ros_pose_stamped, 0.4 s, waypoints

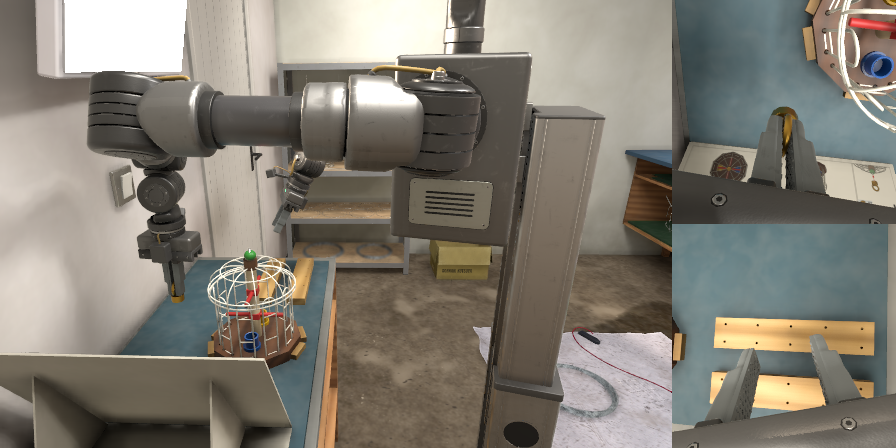R 548 -275 1020, 42 24 -88, 49 -87 0, 44. L 571 161 1035, 1 0 -100, -99 -15 -1, 5. Base. Camera 22 800 1451, 29 -90 -34, -95 -30 -1
right_pose: {position: {x: 0.5485, y: -0.2751, z: 1.0196}, orientation: {x: -0.937, y: -0.245, z: -0.242, w: 0.063}}
right_gripper: {position: 0.0443}
left_pose: {position: {x: 0.5714, y: 0.1613, z: 1.0345}, orientation: {x: -0.758, y: 0.652, z: -0.005, w: 0.004}}
left_gripper: {position: 0.0055}
base: {forward: 0.0000, left: 0.0000, turn_left: 0.000}

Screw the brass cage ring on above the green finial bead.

right_pose: {position: {x: 0.5483, y: -0.2756, z: 1.0200}, orientation: {x: -0.937, y: -0.245, z: -0.242, w: 0.063}}
left_pose: {position: {x: 0.5068, y: 0.0775, z: 1.1303}, orientation: {x: -0.786, y: 0.619, z: -0.001, w: 0.001}}
left_gripper: {position: 0.0000}
base: {forward: -0.0001, left: 0.0000, turn_left: 0.000}
